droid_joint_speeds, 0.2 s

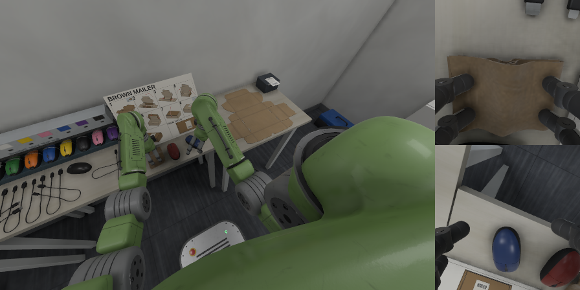R joints -4 -32 93 54 49 -134 -62, 493 -171 895, 17 0 -99, -42 91 -7, 77, tips 18 -43 146, 18 50 147, -18 95 135, -18 -71 147. L joints -13 22 36 46 134 129 -29, 599 79 800, 0 0 -100, 100 7 0, 64, tips 19 40 146, 18 -40 147, -18 -40 146, -18 40 147. Torso joints 650. Base. Camera 97 -33 1484, 49 -26 -83, -46 -89 0

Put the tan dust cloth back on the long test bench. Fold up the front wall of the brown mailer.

[0.00, 0.00, 0.00, 0.00, 0.00, 0.00, 0.00, 0.40, 0.000, 0.000, 0.000, 0.000, 0.000, 0.000, 0.000, 0.000, 0.000, 0.000, 0.000, 0.000, 0.00, 0.00, 0.01, 0.00, -0.01, 0.01, -0.01, 0.48, 0.000, 0.000, 0.000, 0.000, 0.000, 0.000, 0.000, 0.000, 0.000, 0.000, 0.000, 0.000, 0.000, 0.000, 0.000, 0.00]
